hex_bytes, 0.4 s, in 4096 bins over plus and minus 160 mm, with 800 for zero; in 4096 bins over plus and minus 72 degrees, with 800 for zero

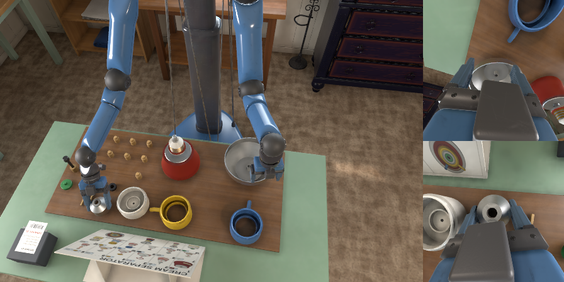R -498 1157 453, 5 82 -56, -100 1 -9, 69. L 158 1027 505, 0 100 0, -100 0 -7, 83. Base. Camera 1197, -3 84 55, 100 4 0

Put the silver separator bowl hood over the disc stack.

94770E54E7F97FD80C5FB8008008008008008001EA800800800
